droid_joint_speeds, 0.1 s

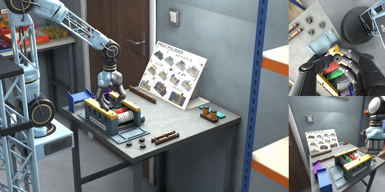R joints 5 -8 -10 139 -2 50 -156, 397 -93 163, 0 0 -100, -79 61 0, 21, tips 0 -21 175, 30 15 176, 0 23 178, -30 15 176. Torso joints 386. Base. Camera -761 -1801 1104, 57 72 -40, 78 -62 0

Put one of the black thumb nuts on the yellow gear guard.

[0.02, 0.01, -0.04, 0.01, 0.00, -0.03, -0.06, 0.96, 0.000, 0.000, 0.000, 0.000, 0.000, 0.000, 0.000, 0.000, 0.000, 0.000, 0.000, 0.000, 0.000, 0.000, 0.000, 0.00]
